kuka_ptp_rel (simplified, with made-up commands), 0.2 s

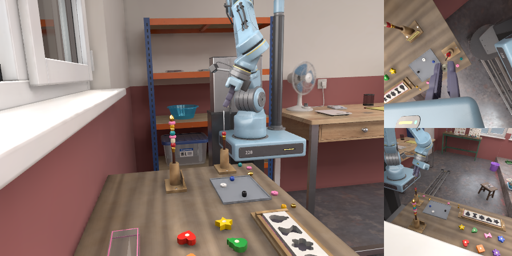R joints 50 13 36 123 -58 68 -76, 385 -194 232, -16 -39 -91, -92 38 0, 11. Torso joints 497. Camera 1278 -432 330, -97 13 -19, 14 99 -4

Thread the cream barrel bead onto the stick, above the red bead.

PTP_REL {A1 0.45, A2 0.32, A3 -0.49, A4 0.59, A5 -0.36, A6 -1.22, A7 0.43}
GRIP(0.0)
